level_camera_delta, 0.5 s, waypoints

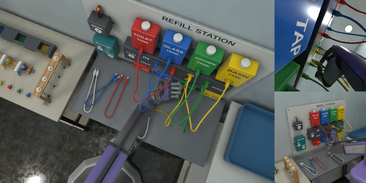R 228 1028 285, 95 -29 -7, -28 -95 12, 0, tips 17 36 105, 19 58 103, 7 32 70, -8 29 64, -17 31 56. Base. Camera 2017, -1 97 25, 100 1 0

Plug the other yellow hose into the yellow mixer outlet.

R498503505491505503500t505525479i506477479m500500500r500500499l500500501 B500500500
